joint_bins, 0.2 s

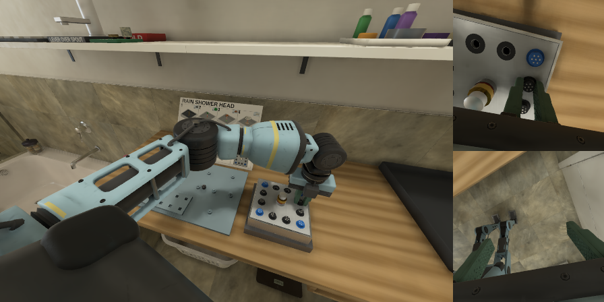R joints 30 115 17 123 -55 96 -143, 315 -386 316, 0 0 -100, 0 -100 0, 110. L joints 111 7 -96 69 88 -84 75, 567 13 84, 6 2 -100, 22 -97 0, 16. Torso joints 449. Base. Head 32 36. Camera 163 47 519, 69 43 -59, 53 -85 0

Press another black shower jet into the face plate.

128 128 128 128 128 128 128 255 128 128 128 129 128 128 129 61 128 128 128 128 128 128
